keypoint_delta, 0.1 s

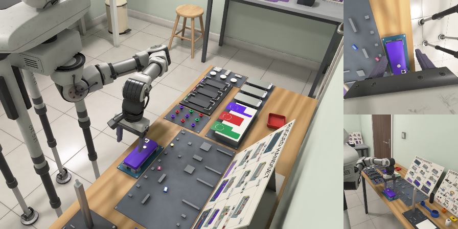R -124 765 728, -12 99 -6, -88 -8 47, 76. Base. Camera 870, 2 65 76, 100 -3 0

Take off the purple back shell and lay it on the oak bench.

R508528513521495503524508510 B500500500
